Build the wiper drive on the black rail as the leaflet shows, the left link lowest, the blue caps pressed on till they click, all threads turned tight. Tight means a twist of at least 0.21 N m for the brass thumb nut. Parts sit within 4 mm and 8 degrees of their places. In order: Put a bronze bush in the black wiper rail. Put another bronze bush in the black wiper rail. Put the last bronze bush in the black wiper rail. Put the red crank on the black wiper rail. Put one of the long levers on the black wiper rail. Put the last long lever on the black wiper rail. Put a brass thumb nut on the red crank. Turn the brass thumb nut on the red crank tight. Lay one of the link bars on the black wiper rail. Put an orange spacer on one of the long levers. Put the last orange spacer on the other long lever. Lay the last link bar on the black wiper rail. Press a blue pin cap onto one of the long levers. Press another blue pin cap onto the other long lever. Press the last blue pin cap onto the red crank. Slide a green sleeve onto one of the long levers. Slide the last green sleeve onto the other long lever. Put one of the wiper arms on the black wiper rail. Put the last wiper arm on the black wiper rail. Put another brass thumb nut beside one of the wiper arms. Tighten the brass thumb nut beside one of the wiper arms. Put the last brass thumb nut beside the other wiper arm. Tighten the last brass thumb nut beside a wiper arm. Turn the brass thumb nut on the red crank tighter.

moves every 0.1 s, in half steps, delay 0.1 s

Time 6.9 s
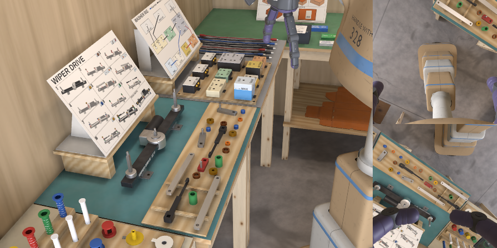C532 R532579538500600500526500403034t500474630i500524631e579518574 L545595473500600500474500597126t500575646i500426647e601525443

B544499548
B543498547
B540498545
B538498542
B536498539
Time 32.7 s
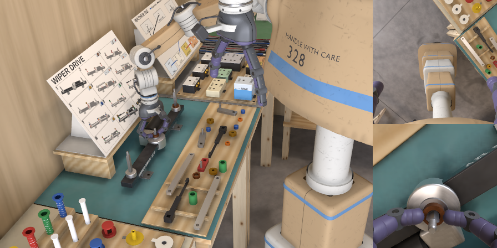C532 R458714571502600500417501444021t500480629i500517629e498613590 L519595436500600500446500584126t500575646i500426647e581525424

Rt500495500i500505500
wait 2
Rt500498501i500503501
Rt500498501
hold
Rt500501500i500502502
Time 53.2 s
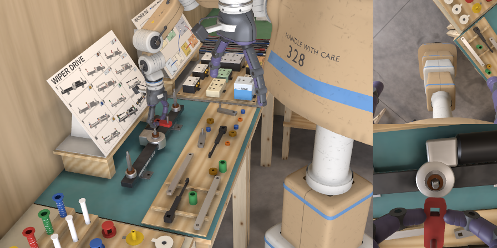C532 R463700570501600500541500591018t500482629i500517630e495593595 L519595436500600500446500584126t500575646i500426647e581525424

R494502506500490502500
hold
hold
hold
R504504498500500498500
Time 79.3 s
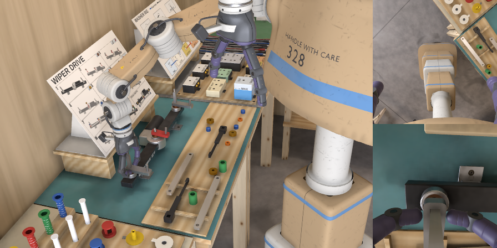C532 R444712521506600500532499595028t500477630i500522631e479610544 L519595436500600500446500584126t500575646i500426647e581525424

hold
hold
hold
R504484500
R504468500
R508444500500502500500
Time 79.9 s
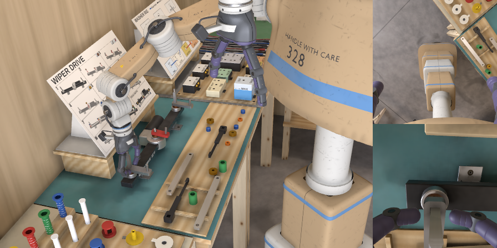C532 R444710521506600500532499595032t500476630i500524631e478610544 L519595436500600500446500584126t500575646i500426647e581524424

R512426501500506500500
R522428503502514500500
R536446504502524500500
R558474506502540500500
R576500511502556500500
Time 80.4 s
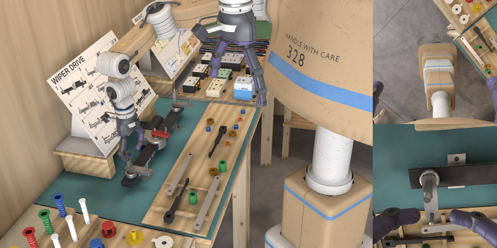C532 R448695522504600500545498589032t500476630i500524631e477601556 L519595436500600500446500584126t500575646i500426647e581524424

R587516514502566500500
R588520512502568500500
R588522512502568500500
R588524512502568500500t500497500i500503500
R588526512502568500500
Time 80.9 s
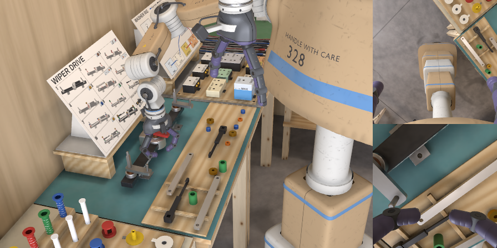C532 R471701525503600500588498548032t500476630i500524631e482606569 L519595436500600500446500584126t500575646i500426647e581525424

R586526512502566502500
R588528512500568502500
R588528512500568500500e515522513
R588528512500568500500
R584528510500564502500
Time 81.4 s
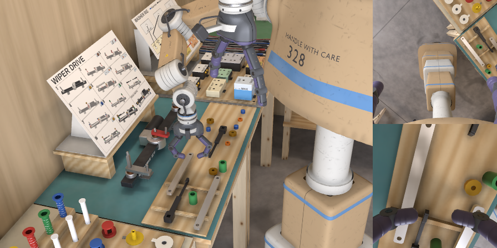C532 R493709528501600500599499488037t500473630i500527631e487612575 L519595436500600500446500584126t500575646i500426647e581525424

R574528509500556502500
R560526509500546500500
R538522506500528500500
R520516503500514500500
R508508500
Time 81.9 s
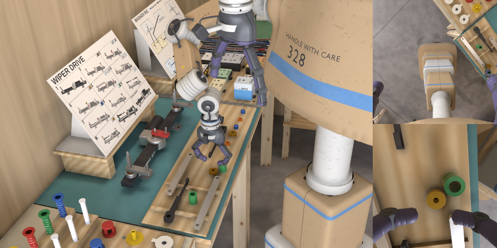C532 R508716530500600500586500450037t500473630i500527631e492620576 L519595436500600500446500584126t500575646i500426647e581525424

R504500500500502500500
hold
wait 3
R502498498
R500498498
hold
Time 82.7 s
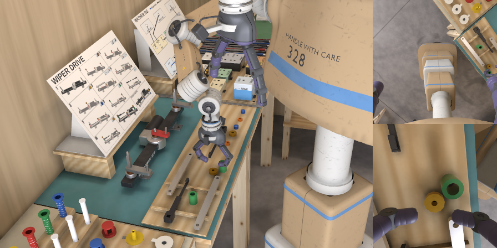C532 R508717530500600500586500448037t500473630i500527631e492621576 L519595436500600500446500584126t500575646i500426647e581525424

hold
hold
R502508500
R502520500
R504532498
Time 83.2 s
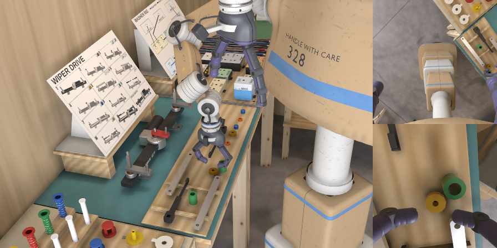C532 R508719530500600500586500448037t500473630i500527631e492621576 L519595436500600500446500584126t500575646i500426647e581525424

R504536498
R504530500
R504518500
R502506498
hold
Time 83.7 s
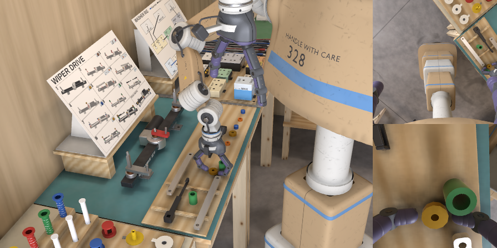C532 R508726530500600500586500448037t500473630i500527631e494625575 L519595436500600500446500584126t500575646i500426647e581525424

hold
Rt500507500i500495499
hold
Ri500495500
Ri500495500
Rt500496500i500499500
Rt500499499i500496498
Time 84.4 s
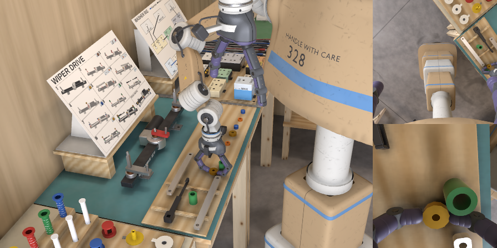C532 R508726530500600500586500448026t500479630i500522631e494625575 L519595436500600500446500584126t500575646i500426647e581525424

Rt500503498i500492496
Rt500508496i500487494
Rt500508497
Rt500508497i500490496
Ri500490496
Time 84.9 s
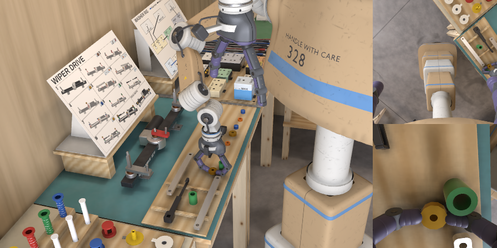C532 R508726530500600500586500448023t500479629i500518629e494625575 L519595436500600500446500584126t500575646i500426647e581525424

hold
hold
R504484500
R502466500
R498444502
